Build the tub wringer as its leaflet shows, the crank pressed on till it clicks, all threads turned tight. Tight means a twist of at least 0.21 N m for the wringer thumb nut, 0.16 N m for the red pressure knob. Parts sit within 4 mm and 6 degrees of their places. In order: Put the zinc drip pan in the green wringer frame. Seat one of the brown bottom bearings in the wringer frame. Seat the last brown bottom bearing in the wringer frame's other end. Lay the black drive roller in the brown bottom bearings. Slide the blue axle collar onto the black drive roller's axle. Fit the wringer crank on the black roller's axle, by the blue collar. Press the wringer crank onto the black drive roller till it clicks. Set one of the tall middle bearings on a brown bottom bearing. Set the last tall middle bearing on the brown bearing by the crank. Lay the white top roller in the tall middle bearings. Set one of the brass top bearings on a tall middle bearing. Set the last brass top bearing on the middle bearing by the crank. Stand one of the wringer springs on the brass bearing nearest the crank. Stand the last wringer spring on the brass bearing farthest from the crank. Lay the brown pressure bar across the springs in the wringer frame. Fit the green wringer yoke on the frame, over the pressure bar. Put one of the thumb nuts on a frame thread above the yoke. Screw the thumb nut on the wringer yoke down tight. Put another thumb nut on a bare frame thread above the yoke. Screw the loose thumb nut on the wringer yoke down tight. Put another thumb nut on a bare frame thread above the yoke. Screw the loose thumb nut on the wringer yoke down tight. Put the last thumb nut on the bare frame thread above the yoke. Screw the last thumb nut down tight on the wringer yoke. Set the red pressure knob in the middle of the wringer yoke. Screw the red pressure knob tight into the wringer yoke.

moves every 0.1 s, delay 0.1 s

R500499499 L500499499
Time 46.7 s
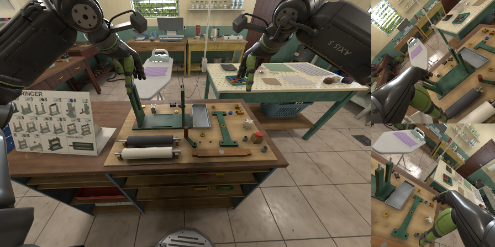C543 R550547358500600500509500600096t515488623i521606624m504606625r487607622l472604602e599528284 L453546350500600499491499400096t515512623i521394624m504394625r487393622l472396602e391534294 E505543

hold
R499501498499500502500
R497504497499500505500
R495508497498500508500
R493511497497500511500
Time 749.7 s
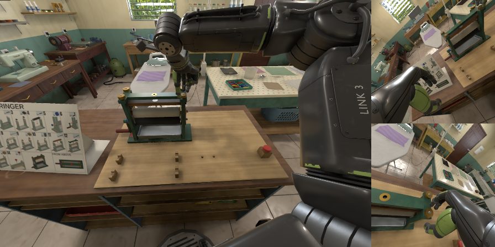C543 R494557360501600499538501592044t516518624i524577625m506577625r490540566l479539559e557506311 L391546279501600499506499400040t514480624i524426626m507425625r490460566l478460559e365542200 E482542

R501487499
R502495499
hold
hold
hold
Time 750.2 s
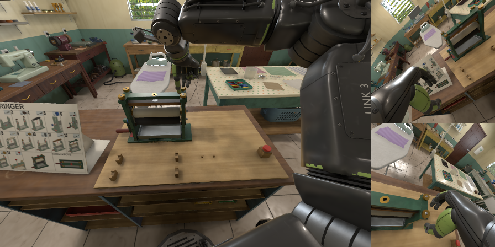C543 R494553360501600499538501592044t516518624i524577625m506577625r490540566l479539559e557505310 L391546279501600499506499400040t514480624i524426626m507425625r490460566l478460559e365542201 E482542

B501505497
B502514491
B503525485
B504534480
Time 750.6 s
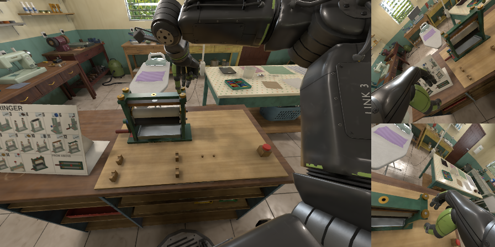C543 R494553360500600499538501592044t516518624i524577625m506577625r490540566l479539559e556505311 L391545279500600499506499400040t514480624i524426626m507425625r490460566l478460559e365542200 E481542

B506542475
B507549471
B508553469
B509555467
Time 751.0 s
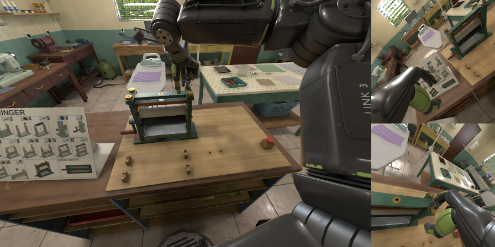C543 R494553360501600499538501592044t516518624i524577625m506577625r490540566l479539559e558505312 L391546279501600499506499400040t514480624i524426626m507425625r490460566l478460559e368542200 E482542

B509556467
B508555467
B508551469
B507545473
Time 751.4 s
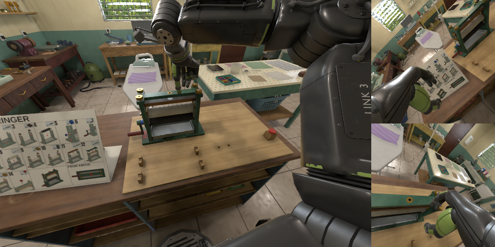C543 R494553360501600499538501592044t516518624i524577625m506577625r490540566l479539559e559505312 L391546279501600499506499400040t514480624i524426626m507425625r490460566l478460559e369542200 E482542

B506539477
B504531482
B503521487
B501510494
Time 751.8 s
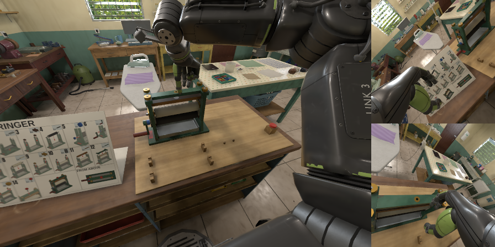C543 R495553360501600499538501592044t516518624i524577625m506577625r490540566l479539559e560505311 L392546279501600499506499400040t514480624i524426626m507425625r490460566l478460559e368541201 E482542

hold
hold
hold
hold
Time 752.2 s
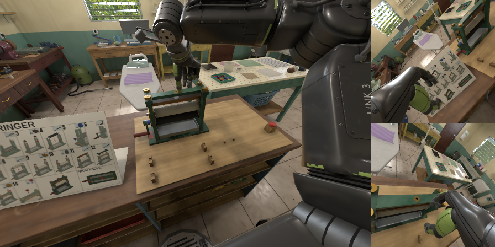C543 R495553360500600499538501592044t516518624i524577625m506577625r490540566l479539559e557505310 L392546279500600499506499400040t514480624i524426626m507425625r490460566l478460559e365541201 E482542

hold
hold
hold
hold
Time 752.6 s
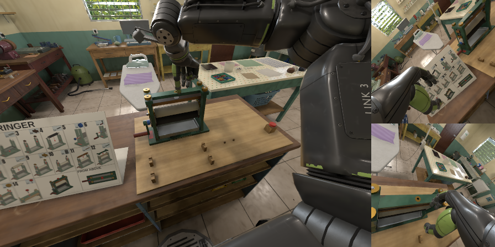C543 R494553360501600499538501592044t516518624i524577625m506577625r490540566l479539559e557505310 L391546279501600499506499400040t514480624i524426626m507425625r490460566l478460559e365542201 E482542

hold
E490500
R500499499 E466500
L500499499 E436500
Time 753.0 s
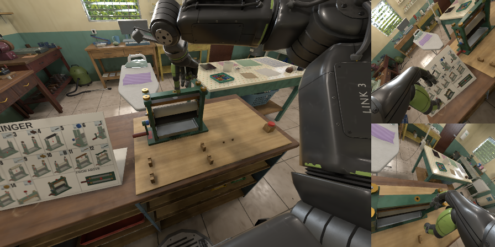C543 R491553360501600499536501593044t516518624i524577625m506577625r490540566l479539559e555505312 L390546277501600499508499400040t514480624i524426626m507425625r490460566l478460559e365542198 E480542

E416500
E416500
E439500
hold
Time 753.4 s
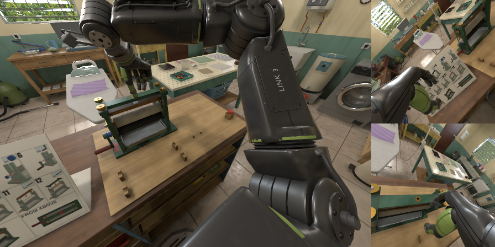C543 R448553351501600499505501600044t516518624i524577625m506577625r490540566l479539559e525505326 L380546240501600499540499408040t514480624i524426626m507425625r490460566l478460559e382542158 E462542

hold
hold
hold
hold
L502499500
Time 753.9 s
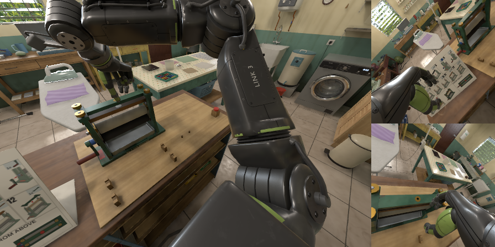C543 R439553347501600499497501600044t516518624i524577625m506577625r490540566l479539559e517505328 L379546231501600499547499412040t514480624i524426626m507425625r490460566l478460559e387542149 E457542

Rt499498500i500502500m500502500
R509503502500501500500
R518508505500503500500
R530515508500506500500
R539521511500509501500
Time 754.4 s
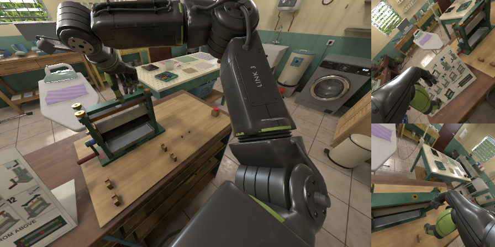C543 R444556349501600500500500600047t515516624i524578625m506579625r490540566l479539559e520505330 L379546231501600499547499412040t514480624i524426626m507425625r490460566l478460559e388542149 E457542

R544523515500510501500e533509510
R545522518500510500500
R544521520500510500500
R543521522500509500500
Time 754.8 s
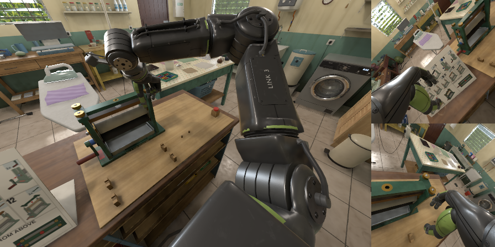C543 R462565355500600500514500599048t515516624i524578625m506579625r490540566l479539559e533509334 L379546231501600499547499412040t514480624i524426626m507425625r490460566l478460559e387542149 E457542

R543520525500509499500e532516506
R542518527500510499500e530515503
R541517528500510500500e529516502
R541517529500510500500
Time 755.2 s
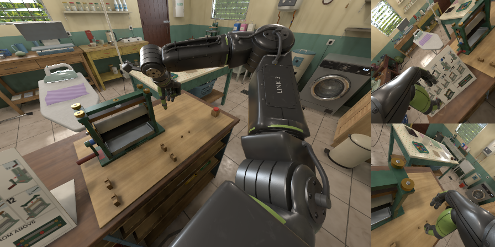C543 R480574366500600499528500596048t515516624i524578625m506579625r490540566l479539559e547516336 L379546231501600499547499412040t514480624i524426626m507425625r490460566l478460559e387542149 E457542

R541516529500510500500e528525503
R542517528500510500500e527527502
R542517528501509499500e525526500
R541517528501509499500e523526499
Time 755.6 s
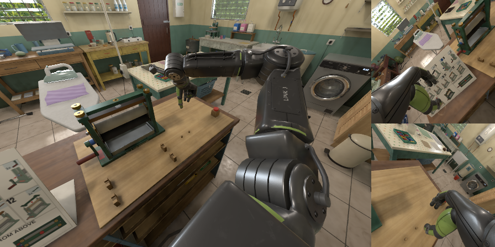C543 R497582378500600499542501591048t515516624i524578625m506579625r490540566l479539559e560527337 L379546231501600499547499412040t514480624i524426626m507425625r490460566l478460559e387542149 E457542

R541517528500510500500
R541517528500510500500
R540517527501510500500
R540516527501510500500
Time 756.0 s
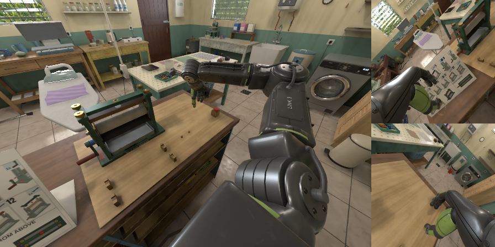C543 R515590391500600499555501584048t515516624i524578625m506579625r490540566l479539559e569537336 L379546231501600499547499412040t514480624i524426626m507425625r490460566l478460559e387542149 E457542

R541517528501510500500
R541517528501509500500
R540517527501509500500e505513499
R540516527500510500500e502511500
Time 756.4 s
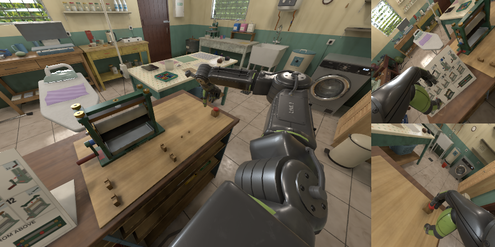C543 R532598403500600499566501575048t515516624i524578625m506579625r490540566l479539559e574542334 L379546231501600499547499412040t514480624i524426626m507425625r490460566l478460559e387542149 E457542

R534513523500508499500
R525509517501506499500
R514505509
R506501503501501500500
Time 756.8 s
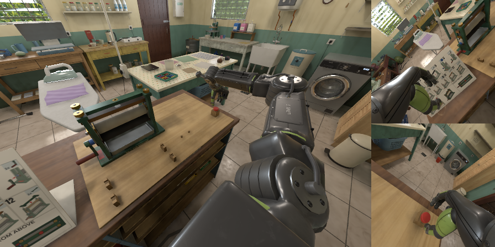C543 R545603412501600499574500567048t515516624i524578625m506579625r490540566l479539559e573545335 L379546231501600499547499412040t514480624i524426626m507425625r490460566l478460559e387542149 E457542

R501499499
hold
hold
hold
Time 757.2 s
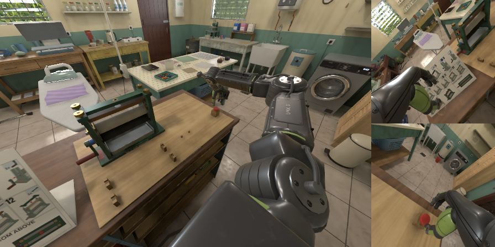C543 R546604412501600499574500567048t515516624i524578625m506579625r490540566l479539559e574546335 L379546231501600499547499412040t514480624i524426626m507425625r490460566l478460559e387542149 E457542

hold
R498499498
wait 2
R500498499
hold
R500499499
R501505497
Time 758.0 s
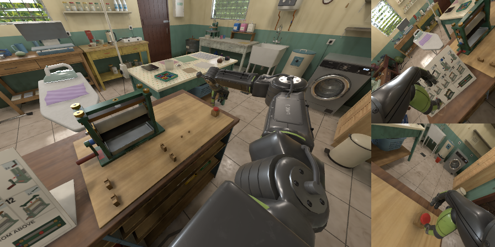C543 R545604412501600499574500567048t515516624i524578625m506579625r490540566l479539559e573545335 L379546231501600499547499412040t514480624i524426626m507425625r490460566l478460559e387542149 E457542

R502512495500501500500
R503516495
R502516496
R501515498
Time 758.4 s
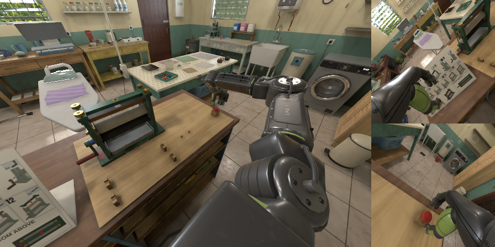C543 R546608411501600499575500567048t515516624i524578625m506579625r490540566l479539559e574547335 L379546231501600499547499412040t514480624i524426626m507425625r490460566l478460559e387542149 E457542

R501513498
R500507499
hold
hold
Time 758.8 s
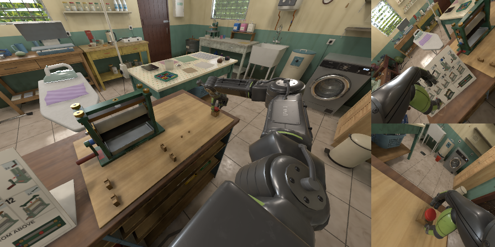C543 R546614410501600499575500567048t515516624i524578625m506579625r490540566l479539559e574548335 L379546231501600499547499412040t514480624i524426626m507425625r490460566l478460559e387542149 E457542

Rt500506500i500495500m500495500
Rt500503500i500499500m500499500
Rt501515498i499493500m500494499r500500498l500500499
Rt500504500i500496500m500496500r500500501l500500501
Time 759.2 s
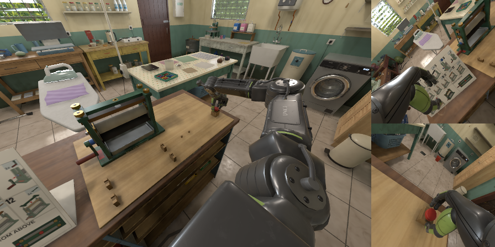C543 R546614411501600499575500567041t515520624i524576625m506576625r490540566l479539559e574548335 L379546231501600499547499412040t514480624i524426626m507425625r490460566l478460559e387542149 E457542

Rt500502501r500500501l500500501
Rt500495501i500497501m500496501l500500501
Ri500497500m500496500
Ri500496500m500496500
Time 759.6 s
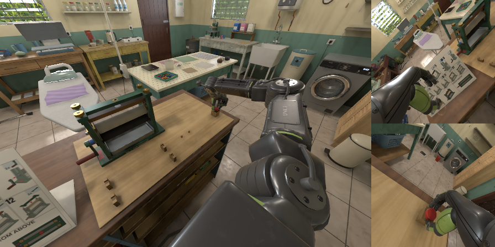C543 R546614411501600499575500567033t515522624i524571625m506571625r490540566l479539560e574548335 L379546231501600499547499412040t514480624i524426626m507425625r490460566l478460559e387542149 E457542

Rt501514498i499495499m500496499r500500499l500500499
Rt502527492i499490497m500491496r500500497l500500497
Rt503533489i498487496m500488495l501500497
Rt502521493i499489497m500490496r500500497
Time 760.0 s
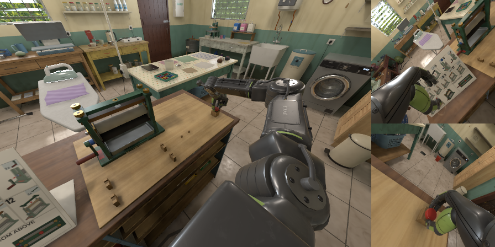C543 R546614410501600499575500567026t515527624i524569625m506568625r490540564l478539558e574548335 L379546231501600499547499412040t514480624i524426626m507425625r490460566l478460559e387542149 E457542

Rt501514496i499491498m500493497r500500497l501501497
Rt501513497i499492498m500494498
Rt501512497i499493498r500500497l500500498
Rt501511497m500495498r500500497l500500498
